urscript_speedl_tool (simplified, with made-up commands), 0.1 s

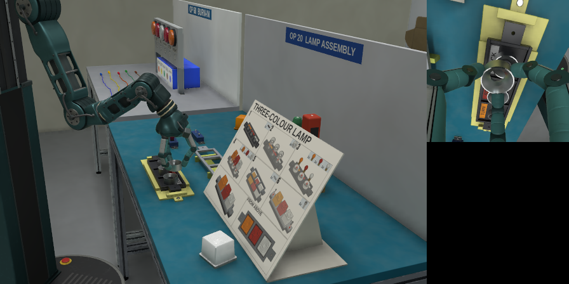R -114 531 1252, 1 100 -1, -100 1 0, 38, tips 0 -28 152, 23 14 152, -24 14 151. Base. Camera 608, 0 35 94, 100 -1 0

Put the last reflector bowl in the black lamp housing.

speedl(in_tool([-0.240, 0.094, -0.005, 0.00, 0.00, -0.37]), a=5)
rq_move(215)
set_thumb([0.000, 0.000, 0.000])
set_index([0.000, 0.000, 0.000])
set_middle([0.000, 0.000, 0.000])
set_base([0.000, 0.000, 0.00])
